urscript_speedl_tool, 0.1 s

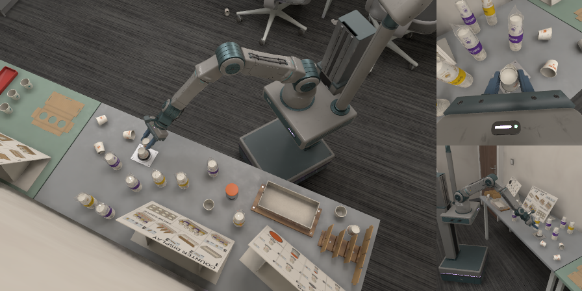R -390 1334 613, -63 65 -42, -54 1 84, 39. Base. Camera 1443, -4 91 41, 100 4 0

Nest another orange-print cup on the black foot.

speedl(in_tool([0.053, 0.004, 0.095, 0.00, 0.00, 0.00]), a=5)
rq_move(166)
set_base([0.000, 0.000, 0.00])
